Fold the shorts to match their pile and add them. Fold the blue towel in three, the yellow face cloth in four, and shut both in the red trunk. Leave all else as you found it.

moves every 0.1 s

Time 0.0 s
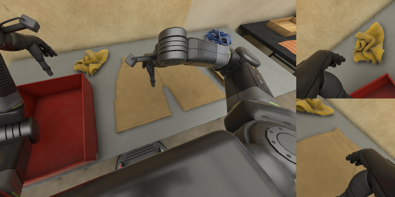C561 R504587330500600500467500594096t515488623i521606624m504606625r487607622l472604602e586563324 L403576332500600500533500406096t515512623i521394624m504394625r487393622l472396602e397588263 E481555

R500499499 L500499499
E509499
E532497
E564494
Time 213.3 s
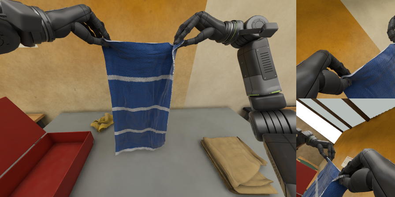C530 R526501345418557502443418502000t515540625i522551626m504551627r488547622l472549609e596556306 L466500341542558570470582450000t514459624i522448626m506446627r487453621l472451610e378537270 E497529

hold
hold
hold
hold
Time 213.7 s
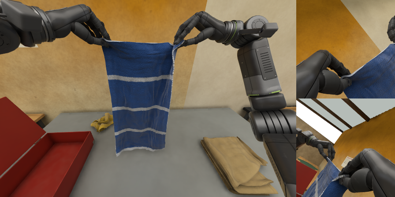C530 R526501345418557502443418502000t515540625i522551626m504551627r488547622l472549609e596556306 L466500341542558570470582450000t514459624i522448626m506446627r487453621l472451610e379537270 E497529

hold
hold
hold
hold
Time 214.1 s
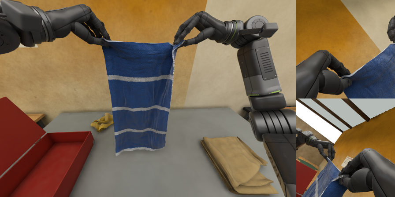C530 R526501345418557502443418502000t515540625i522551626m504551627r488547622l472549609e596556306 L466500341542558570470582450000t514459624i522448626m506446627r487453621l472451610e379537270 E497529

hold
hold
hold
hold
hold
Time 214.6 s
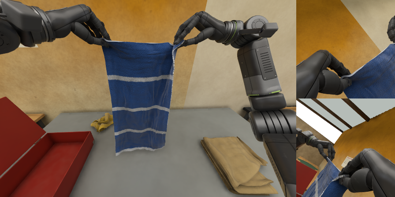C530 R526501345418557502443418502000t515540625i522551626m504551627r488547622l472549609e596556306 L466500341542558570470582450000t514459624i522448626m506446627r487453621l472451610e379537270 E497529

hold
hold
hold
hold
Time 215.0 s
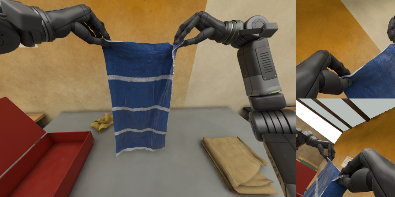C530 R526501345418557502443418502000t515540625i522551626m504551627r488547622l472549609e596556306 L466500341542558570470582450000t514459624i522448626m506446627r487453621l472451610e379537270 E497529

hold
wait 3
B495500500
B485500500
B474500500
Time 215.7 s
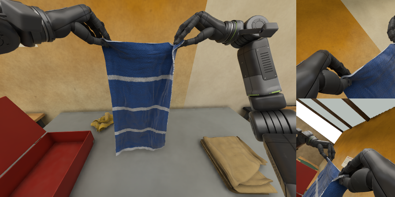C531 R526501345418557502443418502000t515540625i522551626m504551627r488547622l472549609e596556304 L466501341542558570470581450000t514459624i522448626m506446627r487453621l472451610e379537268 E497529

B464500501
B455499501
B447499501
B441499500
